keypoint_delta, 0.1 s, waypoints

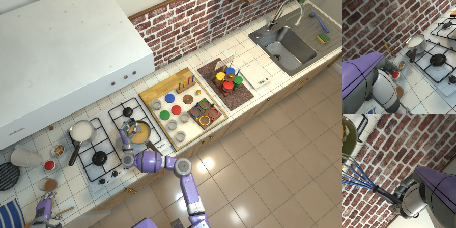R -208 1115 426, 52 -4 85, -85 2 52, 10, tips 16 32 124, 25 57 126, 7 58 125, -10 43 56. L -552 1108 -10, -3 100 7, 39 7 -92, 96, tips 15 12 123, 21 -106 124, 3 -106 126, -12 -107 122. Base. Camera 1411, 1 92 40, 100 -1 0

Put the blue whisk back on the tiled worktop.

R500500500491500505509500495t503522492i496486494m499491496r500499500 L499500500502500500501500500t500500500i499501501m500500500r500500500 B500499500
